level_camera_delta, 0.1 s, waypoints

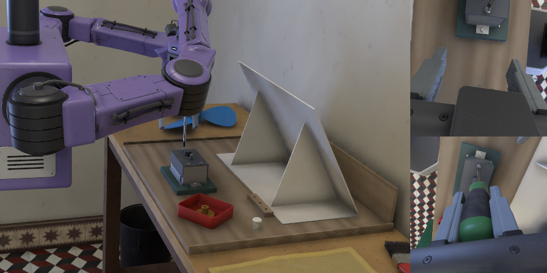R -15 433 1529, 0 100 0, 72 0 70, 30. L -31 548 1613, 14 82 -55, -97 0 -25, 78. Base. Camera 1486, 2 34 94, 100 -7 0

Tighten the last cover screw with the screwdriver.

R500500500500500500470 L500500500 B500500500
